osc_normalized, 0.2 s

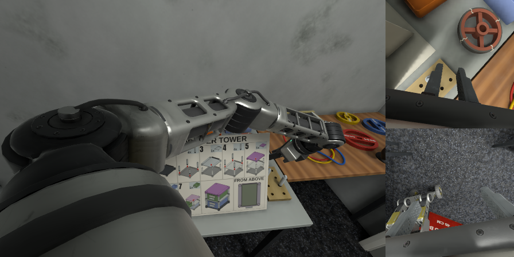R 359 -429 353, 0 0 -100, 0 -100 0, 110. L 574 224 122, 1 49 -87, 100 6 4, 26. Base. Head 56 40. Camera 88 70 591, 43 64 -64, 83 -56 0

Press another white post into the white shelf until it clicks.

[0.000, 0.000, 0.000, 0.000, 0.000, 0.000, -1.00, -0.139, -0.104, -0.038, 0.101, 0.048, 0.040, 0.53, 0.000, 0.000, 0.000, 0.000, 0.000]
